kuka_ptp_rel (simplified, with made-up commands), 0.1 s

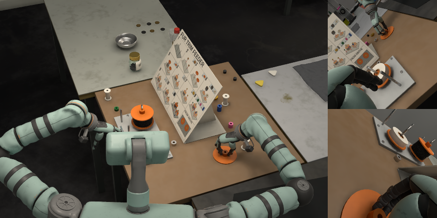R joints 66 84 -28 99 138 -85 -18, 580 -291 17, 0 1 -100, 32 95 0, 15, tips 13 24 104, 18 51 106, 3 53 105. L joints 106 86 -50 123 132 -79 27, 500 140 132, 0 0 -100, -45 89 0, 81, tips 13 11 103, 18 -89 104, 4 -89 106. Torso joints 41. Base. Camera -699 -111 1428, 73 3 -68, 4 -100 0

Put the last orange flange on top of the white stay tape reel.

R: PTP_REL {A1 0.03, A2 0.10, A3 0.03, A4 0.03, A5 0.11, A6 -0.05, A7 0.02}
R: GRIP(1.0)
